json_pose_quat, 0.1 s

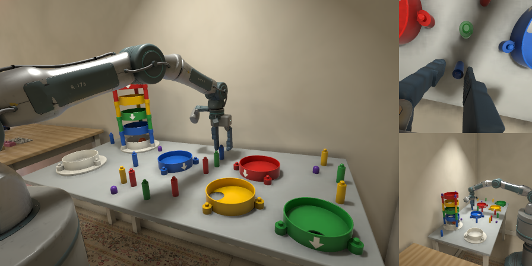R 770 -174 55, 0 0 -100, 0 100 0, 42. Base. Camera -95 -518 397, 86 43 -28, 43 -90 -6
{"arm": {"position": [0.770, -0.174, 0.055], "rotation": [0.001, -0.001, -1.000, -0.001], "gripper": 0.042}, "base": [0.000, 0.000, 0.000]}

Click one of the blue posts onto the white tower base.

{"arm": {"position": [0.770, -0.177, 0.042], "rotation": [0.000, -0.001, -1.000, -0.001]}}
